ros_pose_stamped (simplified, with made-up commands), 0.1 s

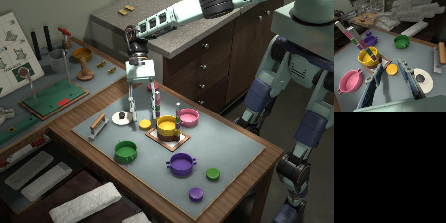R 578 -205 61, 40 66 -63, 86 -52 0, 51. Base. Camera 1164 635 955, -48 -59 -65, -78 63 0
pose: {position: {x: 0.5775, y: -0.2050, z: 0.0606}, orientation: {x: -0.787, y: -0.443, z: -0.373, w: 0.212}}
gripper: {position: 0.0514}
base: {forward: 0.0000, left: 0.0000, turn_left: 0.000}

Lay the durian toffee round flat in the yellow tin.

pose: {position: {x: 0.5788, y: -0.2035, z: 0.0495}, orientation: {x: -0.788, y: -0.442, z: -0.373, w: 0.211}}
